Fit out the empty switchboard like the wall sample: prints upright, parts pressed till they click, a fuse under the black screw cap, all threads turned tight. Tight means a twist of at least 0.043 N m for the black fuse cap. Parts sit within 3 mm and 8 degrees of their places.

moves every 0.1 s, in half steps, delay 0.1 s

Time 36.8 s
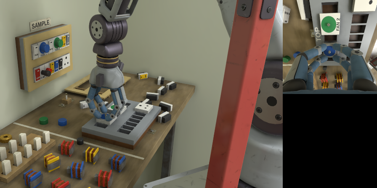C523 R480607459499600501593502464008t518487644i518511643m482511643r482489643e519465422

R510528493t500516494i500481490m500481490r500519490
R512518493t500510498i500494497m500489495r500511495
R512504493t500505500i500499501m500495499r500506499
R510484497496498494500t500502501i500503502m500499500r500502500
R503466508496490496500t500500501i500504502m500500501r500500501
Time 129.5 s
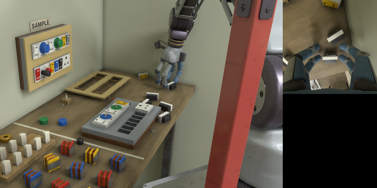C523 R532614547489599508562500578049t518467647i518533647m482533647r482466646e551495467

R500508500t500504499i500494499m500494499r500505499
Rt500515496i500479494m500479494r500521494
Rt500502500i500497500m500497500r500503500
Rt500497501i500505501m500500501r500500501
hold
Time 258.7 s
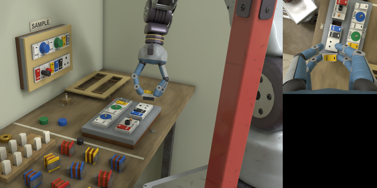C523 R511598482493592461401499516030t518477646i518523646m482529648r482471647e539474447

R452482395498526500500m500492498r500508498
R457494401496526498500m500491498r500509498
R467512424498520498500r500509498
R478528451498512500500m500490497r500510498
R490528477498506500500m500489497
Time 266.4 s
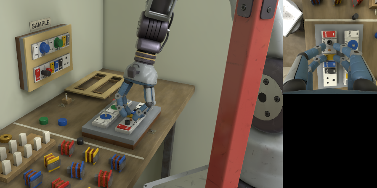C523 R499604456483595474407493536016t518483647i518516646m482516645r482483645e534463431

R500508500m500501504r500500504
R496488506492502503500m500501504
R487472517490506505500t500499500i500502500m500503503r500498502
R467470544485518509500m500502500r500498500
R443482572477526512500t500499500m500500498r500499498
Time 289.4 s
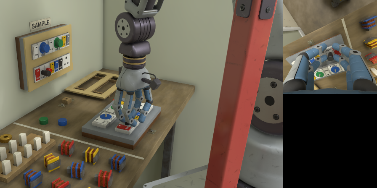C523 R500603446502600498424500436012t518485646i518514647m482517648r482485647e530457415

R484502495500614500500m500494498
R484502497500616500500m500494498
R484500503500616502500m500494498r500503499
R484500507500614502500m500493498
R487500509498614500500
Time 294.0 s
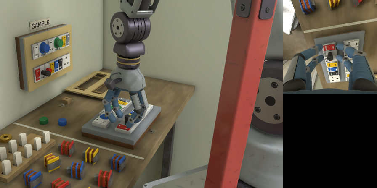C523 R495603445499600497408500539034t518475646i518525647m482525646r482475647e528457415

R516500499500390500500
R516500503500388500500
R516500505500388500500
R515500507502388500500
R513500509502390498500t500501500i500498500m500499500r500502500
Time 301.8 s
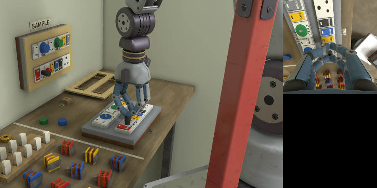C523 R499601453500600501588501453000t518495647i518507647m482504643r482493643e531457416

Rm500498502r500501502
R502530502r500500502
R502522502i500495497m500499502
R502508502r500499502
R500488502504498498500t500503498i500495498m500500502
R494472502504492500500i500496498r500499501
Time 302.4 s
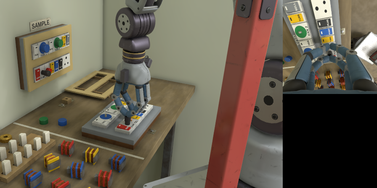C523 R499600453501600501587500451000t518494646i518507646m482504643r482492643e531457416

R474472508502474506500t500496499i500502499m500506501r500495501
R451484516499452510500t500484501i500514501m500518502r500485502
R433500523499434516500t500478501i500522501m500525502r500480502
R425510523503424520500t500482501i500520501m500520501
R423516522508420522500i500512500m500511500
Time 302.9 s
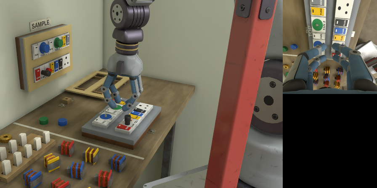C523 R490596456493600501598507480022t518480647i518518647m482519647r482479646e531456415

R421514520512418523500m500503500r500497500
R421512518518420523500i500501500
R421512518522420521500r500501500
R421512514525422518500t500501500m500499500
R421512514529424518500
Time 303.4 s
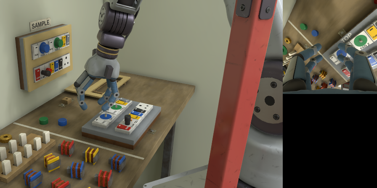C523 R469600460474597500584522550042t518471647i518529647m482530647r482470647e523462421

R424512509533426516500
R426512509535428514500i500499500m500499500r500501500
R430512509537432511500
R446514506531446508500
R464512503522464504500
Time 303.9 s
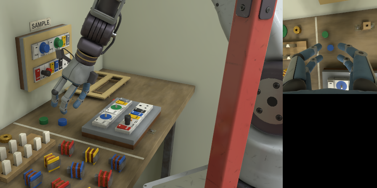C523 R449603463460592505533509594041t518472647i518529647m482529647r482472647e514468423

R482506501510482503500
hold
hold
R500500500
R500502500
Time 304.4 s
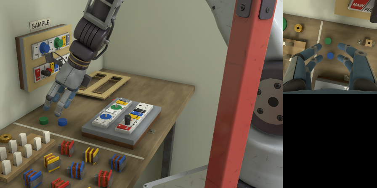C523 R444604463457590507517500599041t518472647i518528647m482528647r482472647e512470423

R500518502
R500536502
R502544500
R502540500t500502500i500497500m500498500r500502500
R500530500t500506500i500494500m500495500r500505500
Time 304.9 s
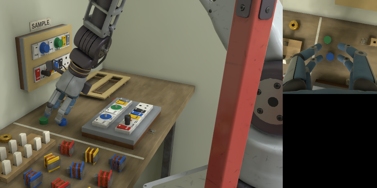C523 R444611463456590507517501599040t518472647i518528647m482528647r482472647e509474426

R500520500i500494500m500495500r500505500
R500510500t500506500i500494500m500494500r500505500
Rt500506500i500494500m500495500r500505500
R500504500500500498500t500506500i500494500m500495500r500506500
Rt500506500i500494500m500494500
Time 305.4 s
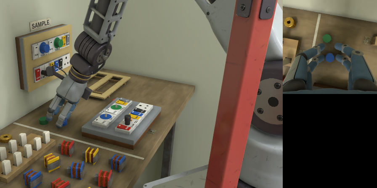C523 R444614463456590507517500599022t518481647i518520647m482524647r482477647e507476428

Rt500506500i500494500m500494500r500506500
Rt500506500i500493500m500494500r500506500
Rt500506500i500493500m500494500r500506500
Rt500506499i500493499m500498499r500501499
Rt500506499i500493499m500499499
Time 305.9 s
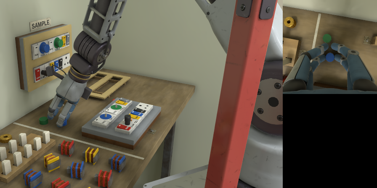C523 R444614463457590507517500599003t518490647i518510647m482520648r482480648e507476427

Rt500502499i500496498m500494498r500506498
R500500500t500504498i500493496m500489497r500511497
R500488500i500493496m500488497r500512497
R504468498500496500500t500502499i500497498m500492498r500507498
R514448497500490500500i500497499
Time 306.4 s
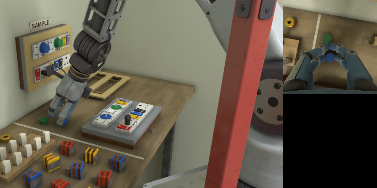C523 R444613463457590507516500599000t518493646i518506646m482519647r482481647e507476427

R540442493500478500500i500497499r500507498
R575452487500460498500
R603464485502446498500
R615472484500438498500
R609478482498440500500
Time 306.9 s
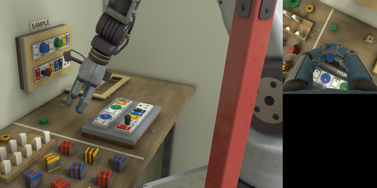C523 R461601460458590494485499599000t518493646i518506646m482519647r482481647e520466425

R589490486498452500500
R559500490498468500500
R530510496498484500500
R510512499
hold
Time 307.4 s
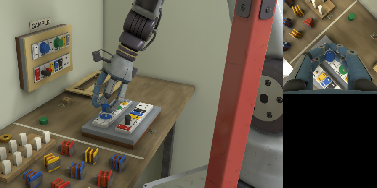C523 R478599457461590480455500589000t518493646i518506646m482519647r482481647e531463428

hold
R498500500
hold
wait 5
R498504498
R496508498
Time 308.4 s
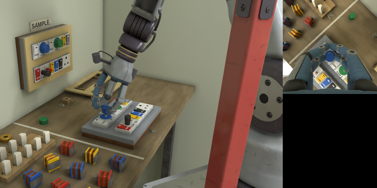C523 R477600457461590480455500589000t518493646i518506646m482519647r482481647e530463429

R498510498
R500508500
R500508500
R500510500
R500510500
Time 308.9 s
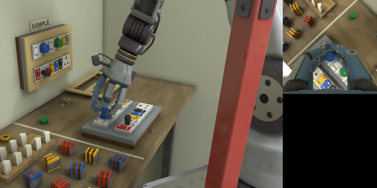C523 R477602457461590480455500590000t518493646i518506646m482519647r482481647e529465430

R500510498
R500506500
hold
hold
hold
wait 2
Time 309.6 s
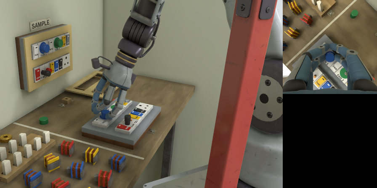C523 R477604457461590480455500589000t518493646i518506646m482519647r482481647e528465431

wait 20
Rt500501499m500493498
R500500500t500496500i500503500m500497499r500503499
Rt500486501i500513501m500504500r500496500
Rt500481501i500520501m500509500r500491500
Rt500484501i500518501m500509500r500491500
Rt500491500i500511500
Rm500502500r500498500
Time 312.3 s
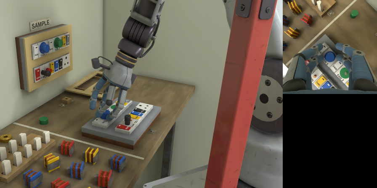C523 R477604457461590480455500589035t518474647i518525647m482527647r482473647e528465431

hold
R500498500
R498494500502500496500
R498490498503500490500t500502500i500498500m500497500r500502500
R496488498505500488500t500506500i500495500m500494500r500506500
R496488498507500487500i500495500
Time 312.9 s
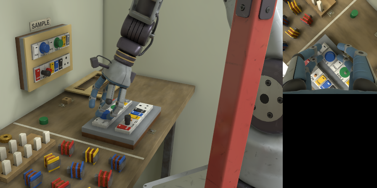C523 R477603457463591481455500589040t518472647i518528647m482528647r482472647e528465429

R496486498507500489500t500506500i500495500m500494500r500506500
R496486498505500490500t500506500i500495500m500494500r500506500
Rt500506500i500495500m500494500r500506500
Rt500506500i500495500m500494500r500506500
R500500500t500506500i500495500m500494500r500506500
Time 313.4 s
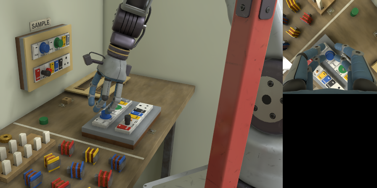C523 R476600457472595486455500589021t518482647i518520647m482518647r482481647e527462424

Rt500506500i500495500m500494500r500506500
Rt500506500i500495500m500494500r500506500
Rt500506500i500495500m500494500r500506500
Rt500506500i500495500m500494500r500506500
Ri500495500m500494500r500506500
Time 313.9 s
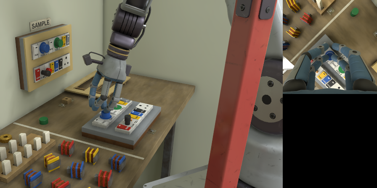C523 R476600457472595486455500589005t518491647i518513647m482510647r482490647e527462424

Ri500494500
R500502500i500494500m500497499r500503499
R500508500t500509496i500488494m500486493r500514493
R500514500t500511495i500487493m500484492r500516492
R500520498t500506497i500493496m500491496r500510496
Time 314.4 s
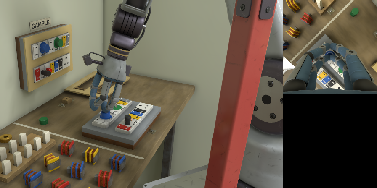C523 R476600457472595486455500589000t518495647i518507647m482506647r482494647e527462425

R500526498t500503498i500497498m500495498r500506498
R500532498i500496498
R500536498r500505498
R500536498498500500500r500505499
Rm500496499
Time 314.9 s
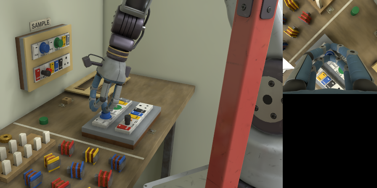C523 R476601457473595487455499590000t518496646i518508647m482505645r482494645e526463425

Rr500505500
Rm500497500
R502532498t500503498i500496498
R502520498r500504501
R502506498t500502499
R496488500496498504500m500497500
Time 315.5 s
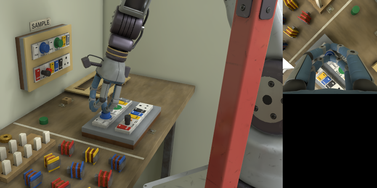C523 R476601457474596487456500590000t518495646i518508646m482506644r482494644e526463425

R484472505494496506500m500498500r500502500
R451476516491492511500t500496500i500502500m500504500r500496500
R420496526487488515500t500484501i500513501m500516501r500484501
R398516531485486521500t500477501i500520501m500524501r500476501
R392520532484484525500t500481500i500518501
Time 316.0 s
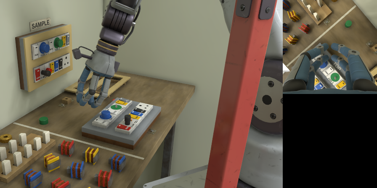C523 R464598460467592478450503586013t518485647i518514647m482515646r482485647e524465427

R390524532484482527500i500511500m500511500r500489500
R396524531486484527500t500497499
R419520522492488523500m500500499
R447516512495492516500m500499500r500501500
R474508504t500501500i500500499
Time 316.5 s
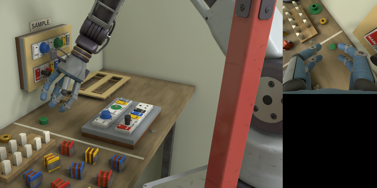C523 R439603466454580463438501579042t518471646i518529647m482530646r482470647e511483440

R490502505
Rm500499500
hold
Rm500499500r500501500
R502500502500502498500
R506502498500506500500i500504501
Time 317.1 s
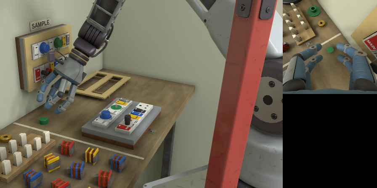C523 R437604466451578462438500578037t518472646i518526646m482529647r482471647e510486442

R510506493498514500500i500504501
R509508489498522502500i500501501
R501508490496534504500i500499500
R495506490496544506500
R493506492496544506500
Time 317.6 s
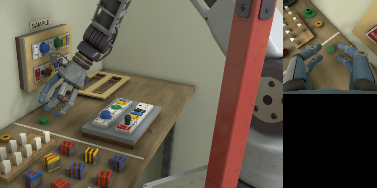C523 R438606464444577469451500587041t518472646i518529647m482528647r482472647e511483440

R496502494498534504500
R498502496498520502500
hold
hold
hold
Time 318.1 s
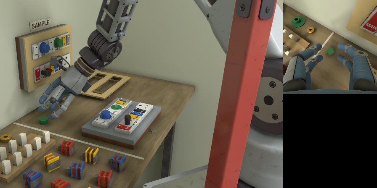C523 R437606464435574483475501597040t518472646i518528647m482528647r482472647e511480437

R488512499
R476526498
R472532496
R476526496t500501501i500498500m500498500r500502500
R482520495t500504501i500494500m500495500r500506500
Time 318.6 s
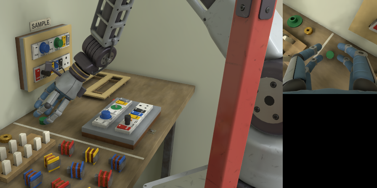C523 R432611463435574483475501597040t518472646i518528647m482528647r482472647e508484438

R488514497t500505500m500495500
Rt500506500i500494500m500495500r500506500
Rt500506500i500494500m500495500r500506500
Rt500505500i500494500m500495500
Rt500506500i500494500m500495500r500506500
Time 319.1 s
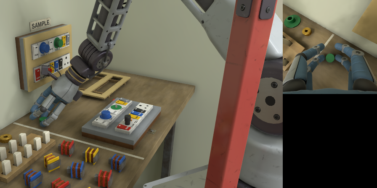C523 R430613462435574483475500597024t518480647i518520647m482522647r482478647e505486438

Rt500506500i500494500m500495500r500506500
Rt500506500i500494500m500494500r500507500
Rt500506500i500494500m500500499r500502499
Rt500506500i500494500
Rt500506500i500494500
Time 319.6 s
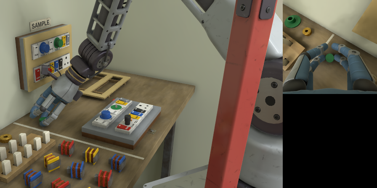C523 R430613462435574483475501597006t518489647i518511647m482519647r482480648e506486438

Rt500506500i500494500
R500500502t500502498i500496498m500496499r500506498
R506494502t500504497i500492496m500490498r500511497
R514482503t500502498i500495497m500493499r500508498
R528466506t500502499i500497498m500495499r500505499
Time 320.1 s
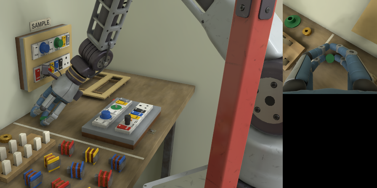C523 R431613462435574483475501597000t518494646i518506646m482519646r482481646e506486438

R545456511
R565456513502496500500
R580464518502492500500
R594472519502488500500
R606478521500486500500
